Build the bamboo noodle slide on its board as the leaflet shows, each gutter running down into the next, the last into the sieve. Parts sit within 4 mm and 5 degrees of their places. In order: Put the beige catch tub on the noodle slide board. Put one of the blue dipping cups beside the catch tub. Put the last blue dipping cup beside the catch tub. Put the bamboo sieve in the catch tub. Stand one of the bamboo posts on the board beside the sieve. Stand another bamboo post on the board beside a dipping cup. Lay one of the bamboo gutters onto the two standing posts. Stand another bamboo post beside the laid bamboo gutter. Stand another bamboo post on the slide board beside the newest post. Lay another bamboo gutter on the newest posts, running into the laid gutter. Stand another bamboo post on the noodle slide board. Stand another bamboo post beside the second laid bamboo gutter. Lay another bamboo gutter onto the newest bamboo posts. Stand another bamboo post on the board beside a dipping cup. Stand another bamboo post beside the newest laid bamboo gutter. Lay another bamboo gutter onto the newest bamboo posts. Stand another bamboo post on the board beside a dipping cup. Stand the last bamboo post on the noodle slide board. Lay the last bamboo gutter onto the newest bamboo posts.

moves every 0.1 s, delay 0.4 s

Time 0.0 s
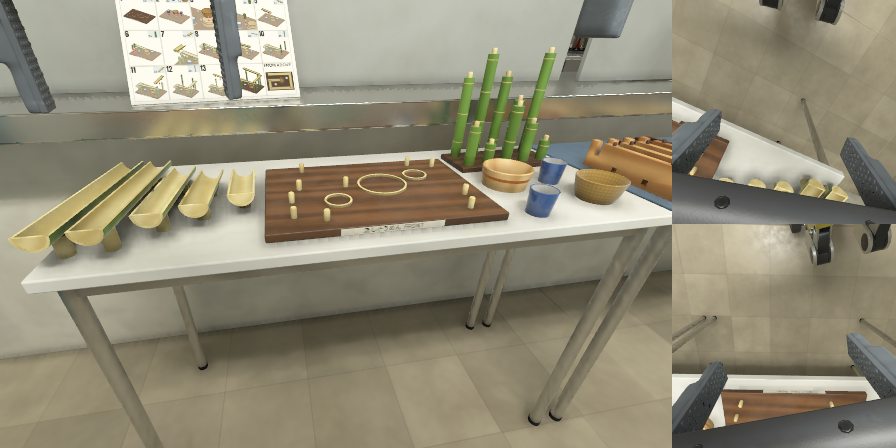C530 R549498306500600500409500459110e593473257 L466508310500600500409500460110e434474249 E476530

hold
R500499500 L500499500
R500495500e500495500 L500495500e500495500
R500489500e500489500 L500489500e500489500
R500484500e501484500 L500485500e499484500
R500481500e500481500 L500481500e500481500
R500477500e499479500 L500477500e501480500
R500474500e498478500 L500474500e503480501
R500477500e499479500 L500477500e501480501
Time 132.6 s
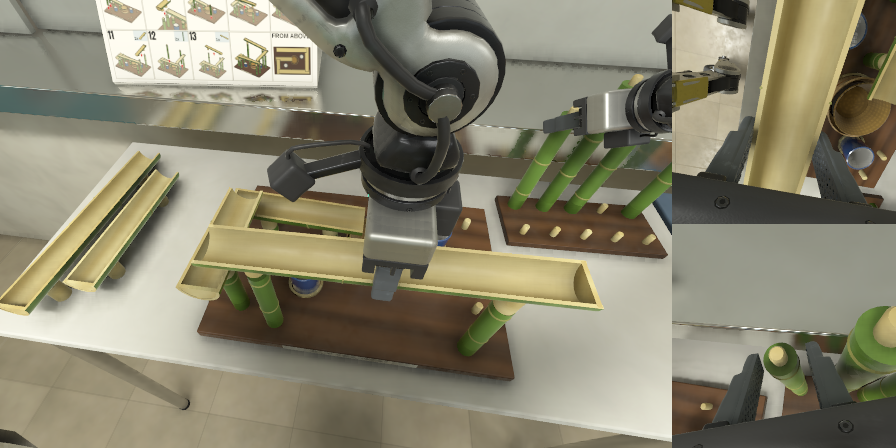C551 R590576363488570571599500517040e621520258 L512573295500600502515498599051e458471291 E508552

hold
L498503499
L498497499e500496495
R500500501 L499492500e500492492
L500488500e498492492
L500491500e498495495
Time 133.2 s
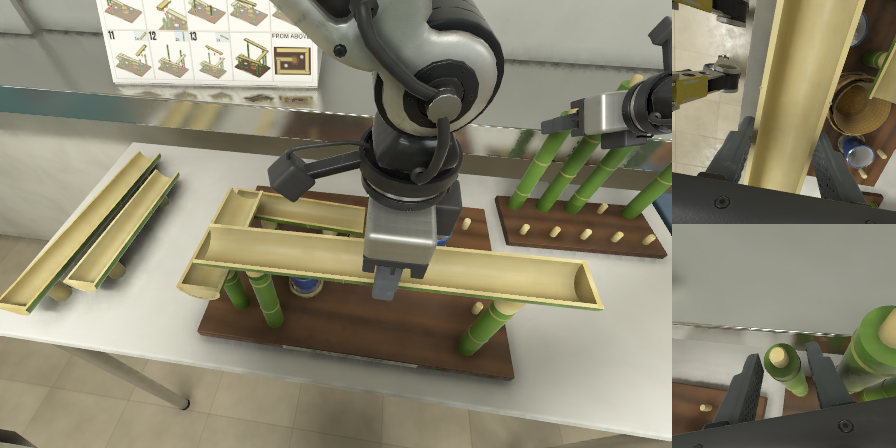C551 R590576363488569571599500517040e621521258 L512572295501600502515498599051e457470290 E508552

hold
hold
hold
hold
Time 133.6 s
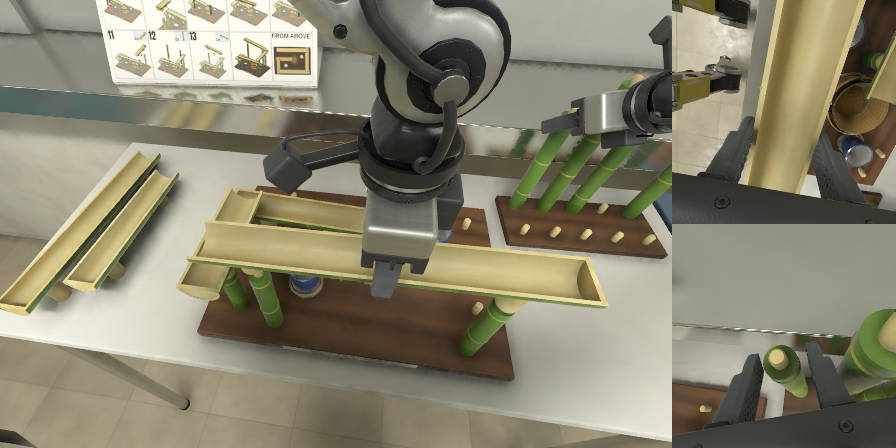C551 R590576363488569571599500517040e621520258 L512569294500600501515499599051e457468287 E508552

hold
hold
hold
L501500500499500498500
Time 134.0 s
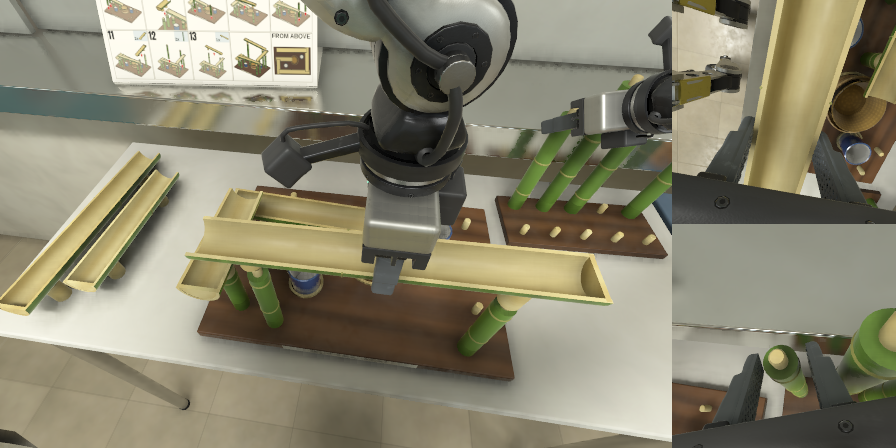C551 R590576363488570571599500517040e621520258 L512569294500600501515499599051e457468287 E508552

L501501500498500497500
L500503500499500498500
L501504500500500499500
L501505500
L500507500
L500508500
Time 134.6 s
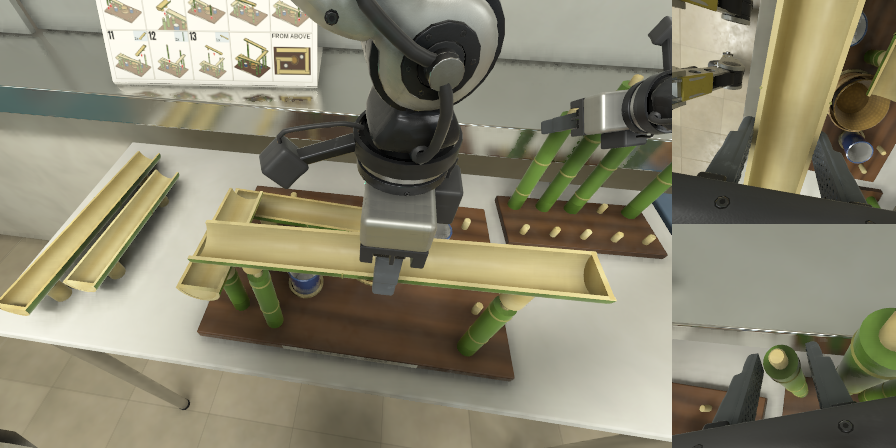C551 R590576363488570571599500517040e621520258 L512570294503600500515500599051e456468288 E508552

L500508500e507500498
L500506500e508498495
L500503500e506498495
hold
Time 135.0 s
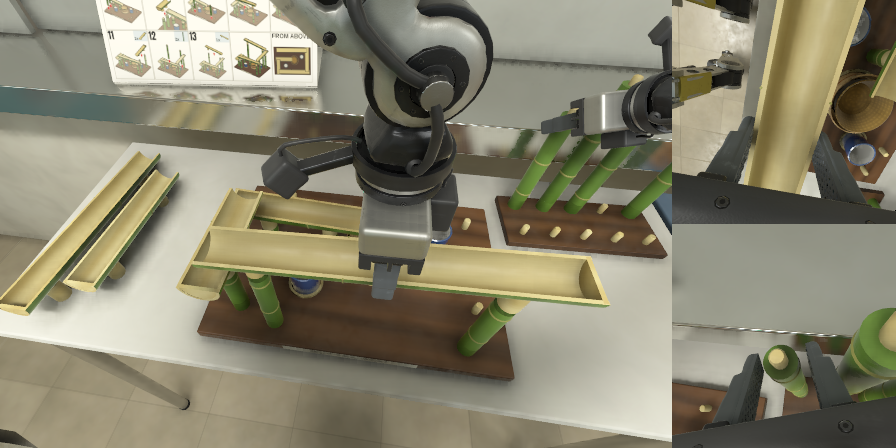C551 R590576363488570571599500517040e621520258 L512573294503600500515500599051e457469289 E508552

hold
L500501500
hold
R500500500500501500460 L500501500500500501513
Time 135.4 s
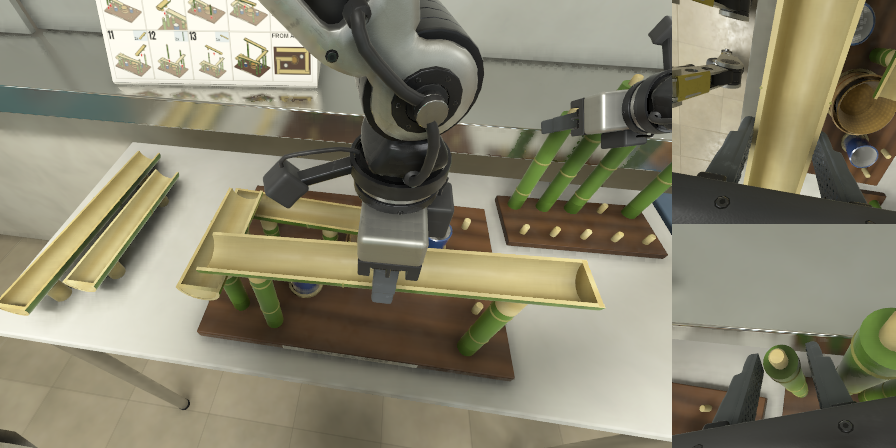C551 R590576363488570571599500517040e621520258 L512574294504600500515500599051e459468287 E508552

hold
hold
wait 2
R500497500 L500497500
R500492500 L500492500
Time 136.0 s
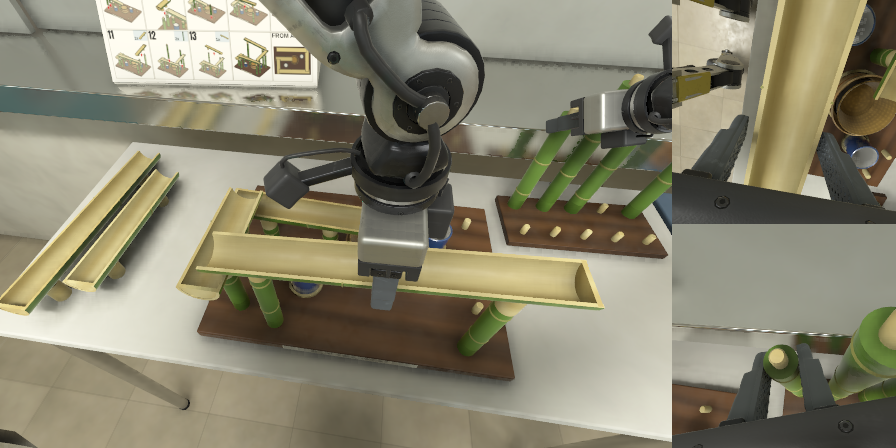C551 R590576363489570571599500516024e621520258 L512574294503600500515500599064e460468287 E508552

R500484500 L499485500
R498479499 L497480501500501500500
R488478494500498500500 L487481511500506500500
R477479488500497500500 L475487523500512500500
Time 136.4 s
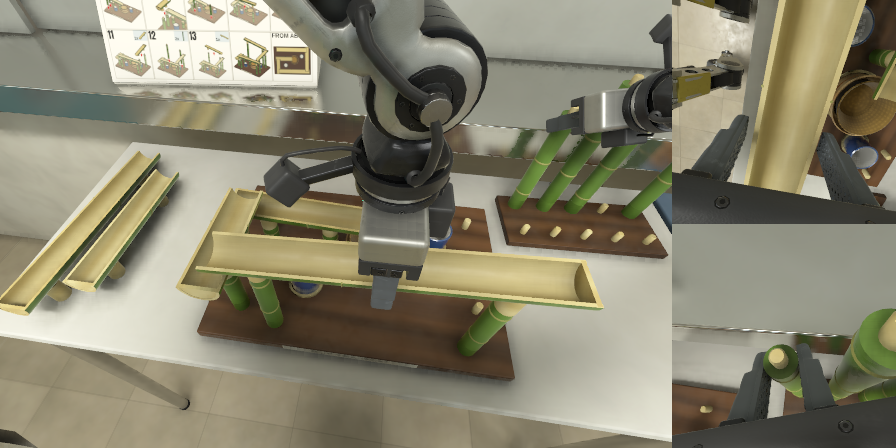C551 R590574363488569571599500516024e621520258 L512573294503600500515500599064e459468287 E508552

R466485483500496500500e501492496 L466498531500516500500
R459493479500495500500e500492498 L462506535500518500500
R456499477500494500500 L460510536500518501500
R457503478500494500500 L460511535500519501500e457527518
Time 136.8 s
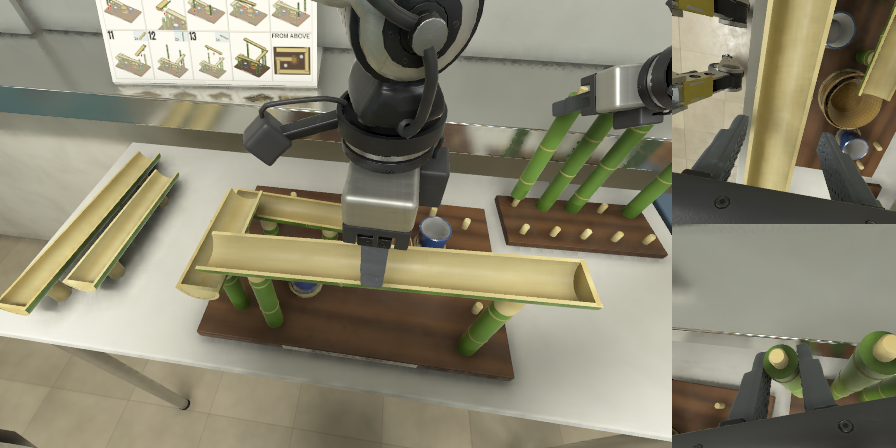C551 R585565360487569571598500518024e622517256 L506565299503600499524500597064e448467288 E508552

R466511483500496500500 L461511535501519501500e451537519
R477516489499497500500 L460511536501519501500e452543515
R489512494 L460512534501519501500e455543509
R497504498 L460512532501518500500e461541504
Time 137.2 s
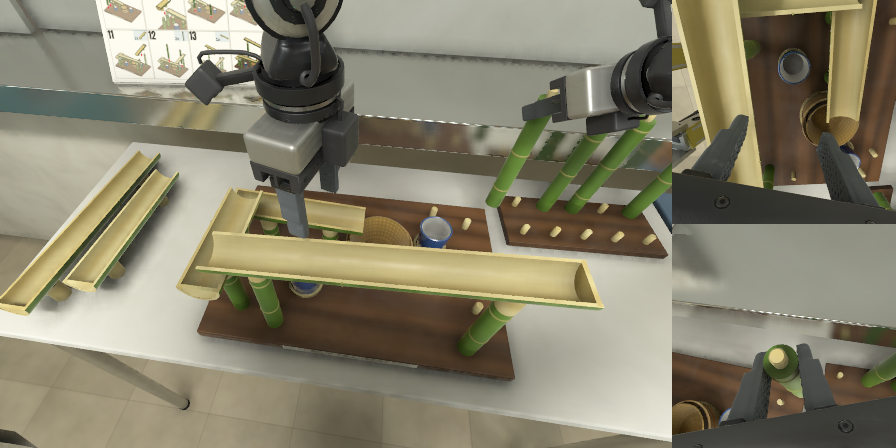C551 R566564351481569570597500526024e621515257 L490569315503600498551500586064e430476295 E508552

L458513530501518500500e469532499
L457514529501519501500
L458515527501519501500e479522494
L457516525501519501500e479524493
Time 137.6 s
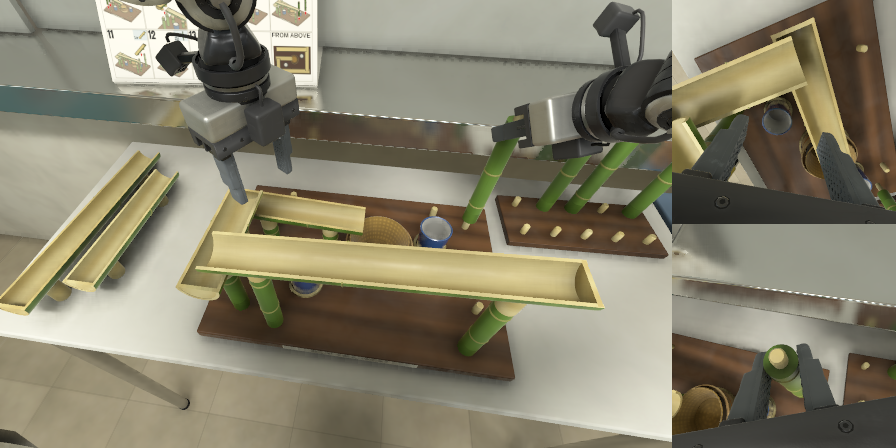C551 R560568348480570569596500528024e621517259 L472574330502600498573500569064e410495300 E508552

R500500500 L455517523501519500500
L454518521501519500500
L454519519500519500500
L454519518500519501500
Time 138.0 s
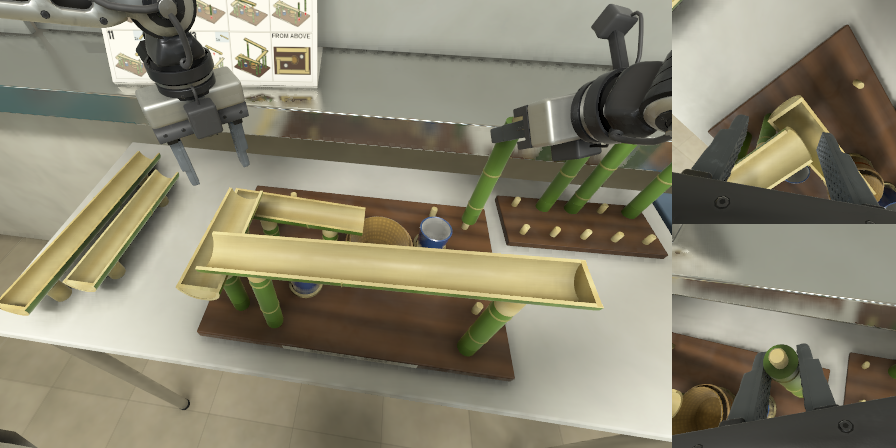C551 R560568348480570569596500528024e621517259 L453580342501600499589500545064e400505298 E508552

L453520518501519501500
L453520517501519500500
L454522516501519500500
L457524515501518500500
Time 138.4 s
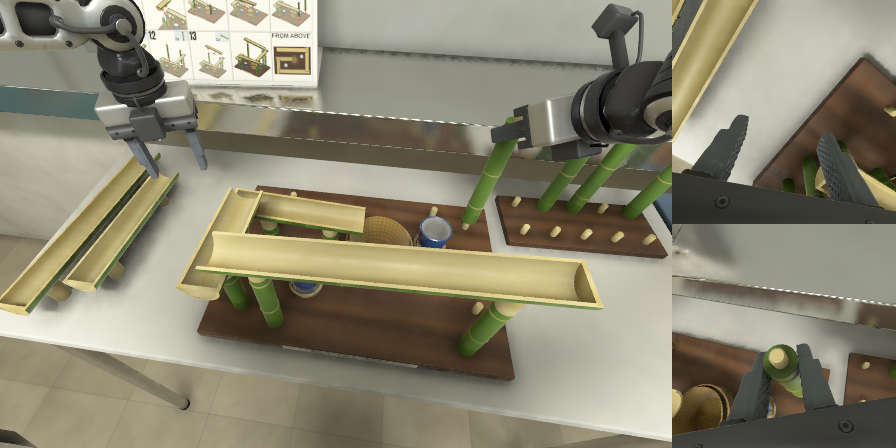C551 R560568348480570569596500528024e621517259 L432589351500600498598500518064e394513294 E508552

L471528511501512500500e503513504
L486528505501506500500e505510506
L496518502
hold
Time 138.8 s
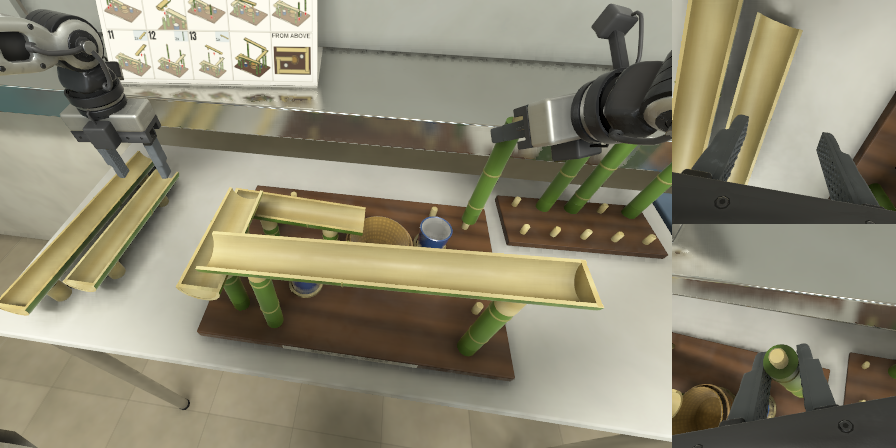C551 R560568348480570569596500528024e621517259 L412598358500600499599500490064e392519294 E508552

hold
hold
R500500501501500500508
R501501502
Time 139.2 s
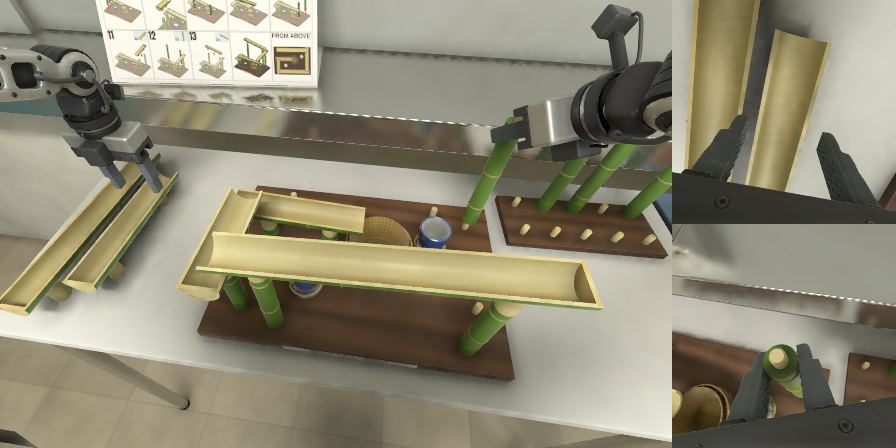C551 R560569348480570569596500528024e621517259 L408607360500600500599500485064e394523295 E508552

R501504501500500500500
R500508500
R500511500
R500512500
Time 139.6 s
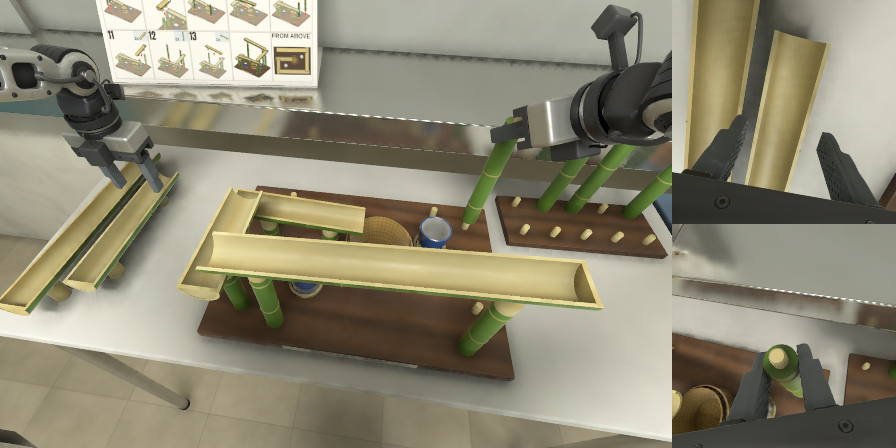C551 R560569348480569569596500528025e621517259 L409606360500600500599500485064e394522295 E508552

R500511500
R500508500
R500505500
hold
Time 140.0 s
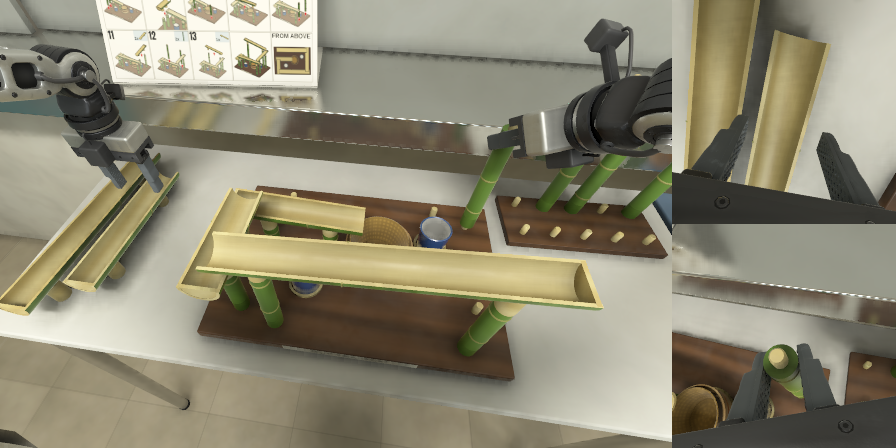C551 R560573348480569569596500528025e621519259 L409606360500600500599500485064e394522295 E508552

hold
R500502500499500500515
hold
hold
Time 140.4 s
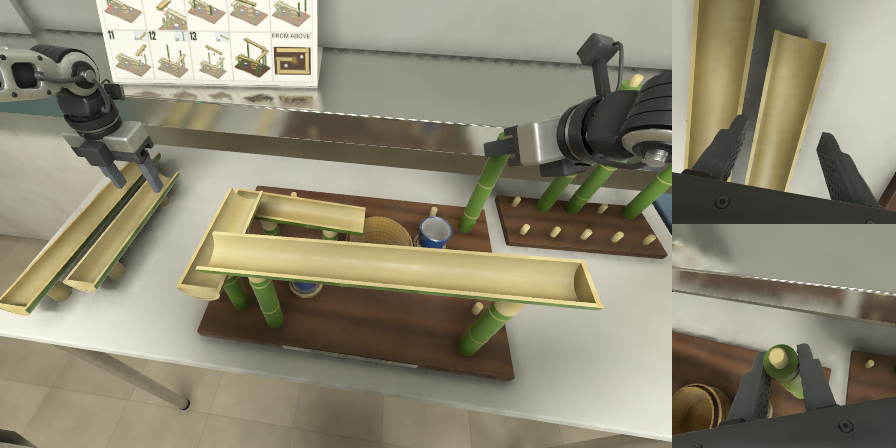C551 R560575348480569569596500529025e621520260 L409606360500600500599500485064e394522295 E508552

hold
R501498499
R501496497
R502492492
R504488487
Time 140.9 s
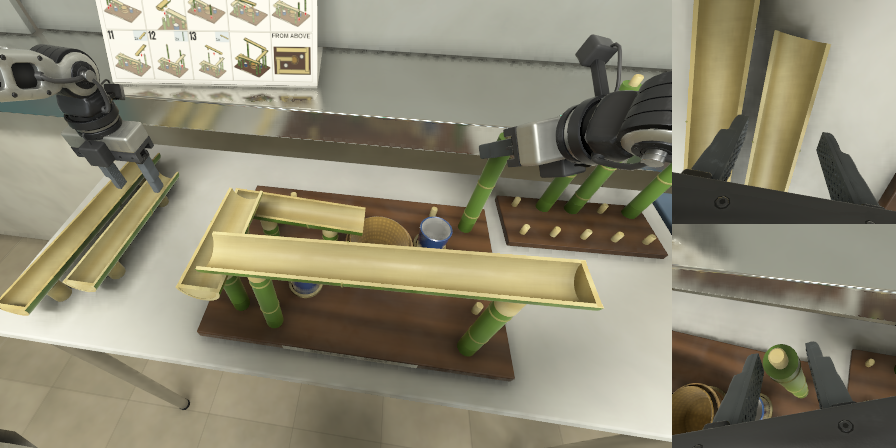C551 R560575348480570569596500529040e620520260 L409606360500600500599500485064e394522295 E508552

R510482484
R519477482500498500500
R530479486500496500500
R541485496500495500500
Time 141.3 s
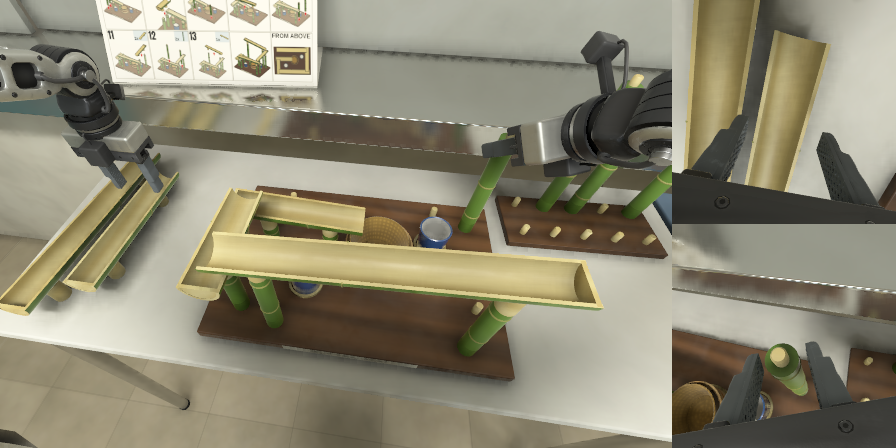C551 R561573345480570569596500528040e622519256 L409606360500600500599500485064e394522295 E508552

R547491505500494500500
R549493508500493500500
R550494507500492500500
R550496506500492500500e501500492
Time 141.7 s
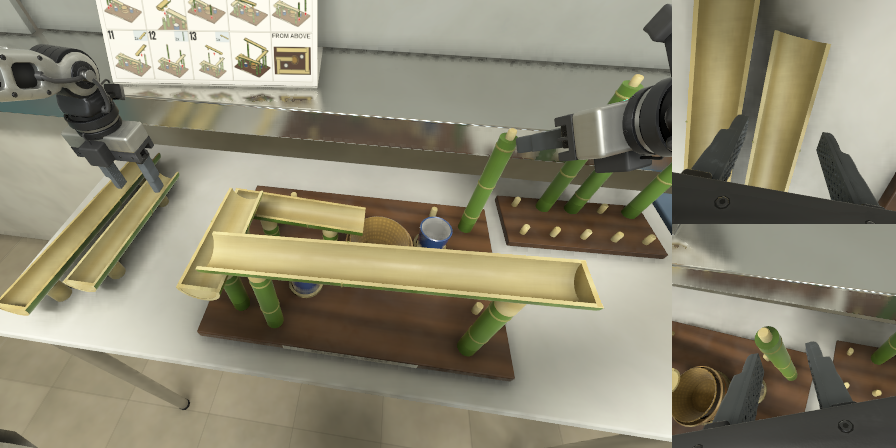C551 R571564339477570568595500532040e627519242 L409606360500600500599500485064e394522295 E508552

R549498507500493500500
R549499507500493499500
R549502507500493499500
R549503509501493500500
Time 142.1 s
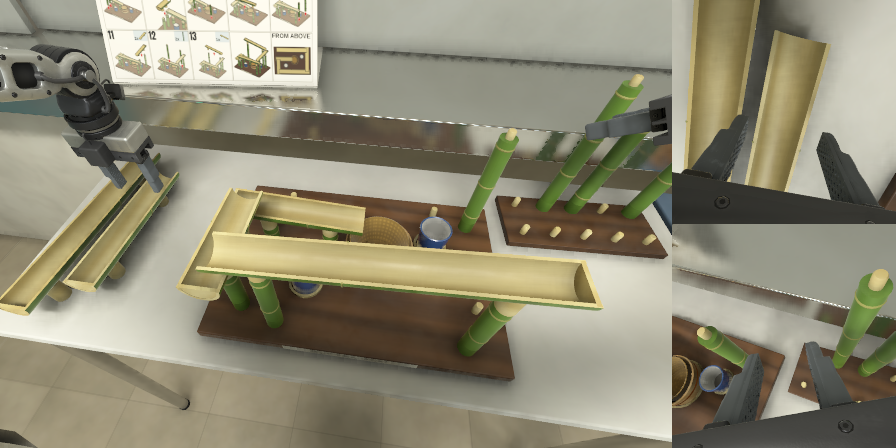C551 R593561342470570565591500542040e628520236 L409606360500600500599500485064e394522295 E508552

R536508512501494500500
R516515516500497499500
R503515515500499499500
R499508507
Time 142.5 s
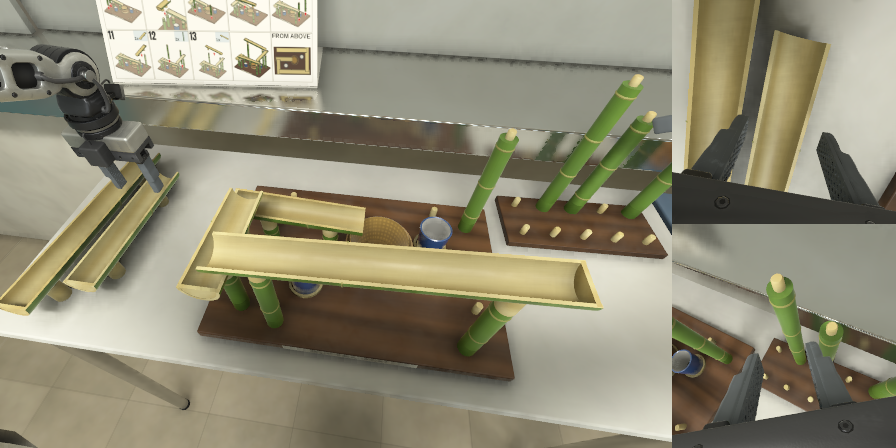C551 R615561345463570562586500551040e627521241 L409606360500600500599500485064e394522295 E508552

hold
hold
hold
R497506507
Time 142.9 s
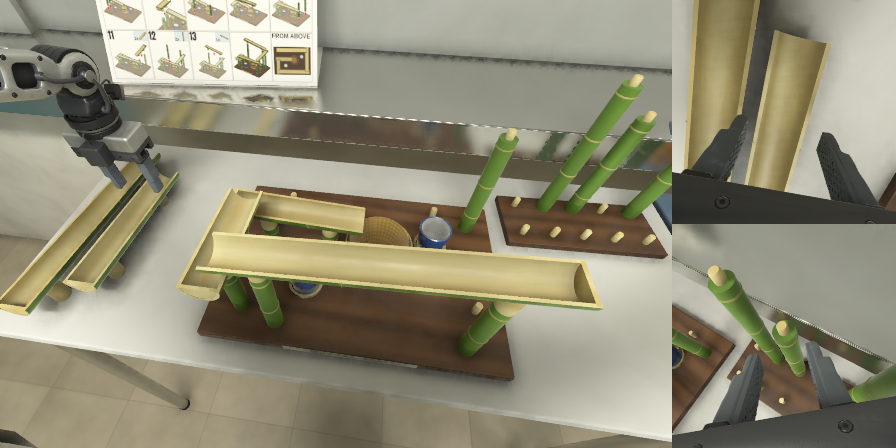C551 R622567351460569560583500555040e626523248 L409607360500600500599500485064e394522295 E508552

R493512512
R491516515
R491516515
R491515513
